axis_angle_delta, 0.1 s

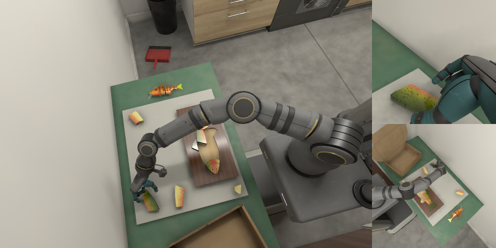R 634 -18 67, -15 46 -87, 94 33 1, 36, tips 12 6 105, 13 72 105, 5 36 62. Base. Camera 455 74 838, -3 -39 -92, -97 24 -7

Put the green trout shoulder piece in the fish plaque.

position: 1.1 0.9 -0.7; rotation: -0.10 -0.41 0.91 0.9; gripper: 3.6; thumb: 0.0 0.0 0.0; index: 0.0 0.0 0.0; middle: 0.0 0.0 0.0
base: 0.0 0.0 0.0
